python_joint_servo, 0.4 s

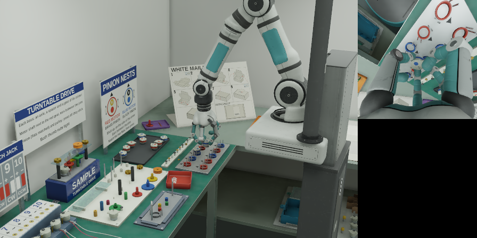R joints -4 18 136 -9 30 20, 405 9 84, -5 -8 -100, 99 -13 -4, 29, tips 0 -20 147, 26 -8 109, 14 19 145, -13 19 147, -26 -8 109. Torso joints 671. Camera -348 1736 885, 43 -83 -35, -89 -46 0
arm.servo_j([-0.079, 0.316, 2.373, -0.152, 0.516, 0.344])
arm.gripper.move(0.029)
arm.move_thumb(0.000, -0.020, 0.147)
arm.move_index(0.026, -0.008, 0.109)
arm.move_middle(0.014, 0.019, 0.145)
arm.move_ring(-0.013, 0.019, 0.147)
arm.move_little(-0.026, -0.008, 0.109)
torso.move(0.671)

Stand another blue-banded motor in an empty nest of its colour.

arm.servo_j([-0.046, 0.323, 2.446, -0.224, 0.425, 0.168])
arm.gripper.move(0.014)
arm.move_thumb(0.000, -0.013, 0.143)
arm.move_middle(0.011, 0.015, 0.143)
arm.move_ring(-0.011, 0.014, 0.145)
